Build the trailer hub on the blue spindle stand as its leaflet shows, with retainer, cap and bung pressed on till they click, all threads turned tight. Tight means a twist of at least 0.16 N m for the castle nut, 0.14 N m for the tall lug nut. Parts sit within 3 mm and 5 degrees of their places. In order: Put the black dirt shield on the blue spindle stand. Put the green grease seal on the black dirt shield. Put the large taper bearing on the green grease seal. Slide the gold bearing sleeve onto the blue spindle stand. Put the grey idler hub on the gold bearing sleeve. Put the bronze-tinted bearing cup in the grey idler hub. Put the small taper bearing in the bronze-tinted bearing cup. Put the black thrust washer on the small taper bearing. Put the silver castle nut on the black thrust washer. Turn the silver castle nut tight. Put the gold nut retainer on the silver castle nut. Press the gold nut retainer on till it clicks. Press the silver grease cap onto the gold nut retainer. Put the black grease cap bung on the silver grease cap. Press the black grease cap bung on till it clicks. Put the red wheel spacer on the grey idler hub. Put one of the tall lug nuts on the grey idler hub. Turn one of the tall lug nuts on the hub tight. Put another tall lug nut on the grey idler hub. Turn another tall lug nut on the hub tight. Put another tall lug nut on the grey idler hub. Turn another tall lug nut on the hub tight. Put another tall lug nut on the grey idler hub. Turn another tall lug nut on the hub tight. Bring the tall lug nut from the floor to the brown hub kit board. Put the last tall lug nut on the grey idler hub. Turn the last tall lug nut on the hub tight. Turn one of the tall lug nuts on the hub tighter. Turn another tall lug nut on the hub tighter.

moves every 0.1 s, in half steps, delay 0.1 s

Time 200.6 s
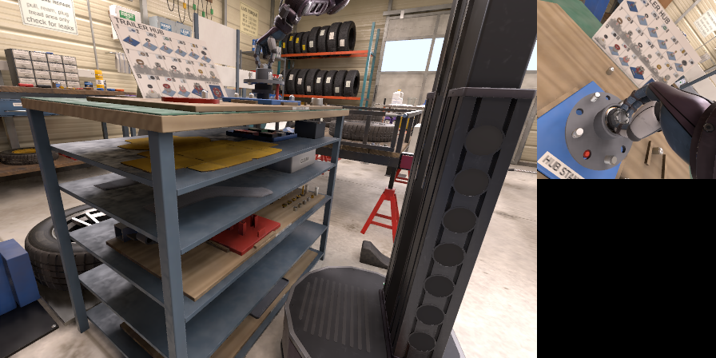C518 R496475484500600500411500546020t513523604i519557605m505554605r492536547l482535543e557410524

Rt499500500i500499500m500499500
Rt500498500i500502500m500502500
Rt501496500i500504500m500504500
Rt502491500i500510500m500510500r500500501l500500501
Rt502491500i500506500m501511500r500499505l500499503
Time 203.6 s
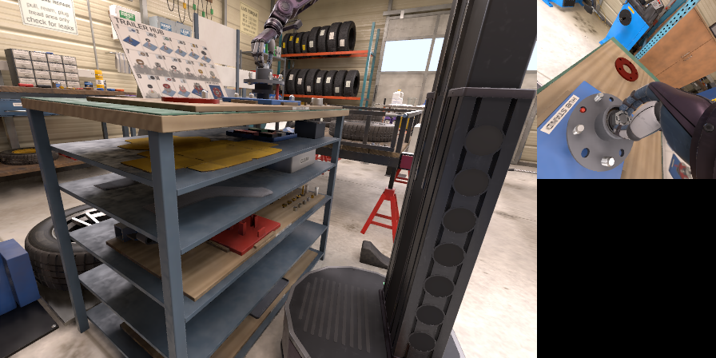C518 R496475483500600501438500422023t513522604i520557605m505557605r492534555l482533550e556393526

R500500498500516500500r500500497l501500498e504500501
R501498496500534500500t504532485i498482494m500482492l500500498e511492504
R503498495500548500500r500500498l500500498
R504500493500556500500r500500498l500500498
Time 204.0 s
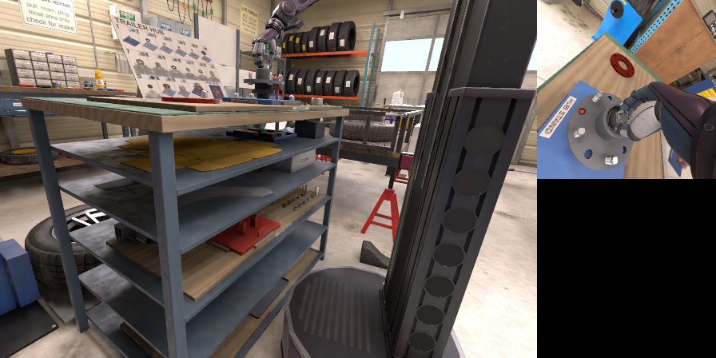C518 R496475483500600501428500431021t512524604i520557605m506557605r492534552l483533547e557392527

R503498495500560500500e549558511
R501498496500548502500i498485495r499500498l500501498
hold
Rt510532485m497481492r500501498
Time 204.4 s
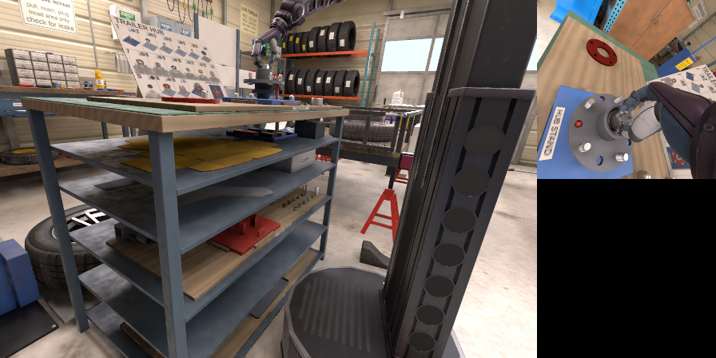C518 R496475483500600500409500458020t508523604i520555605m508558605r492534550l482533545e563399528

hold
Rt511533485l500501499
R501498496500512500500
R501500496500536498500t511533484r499501499
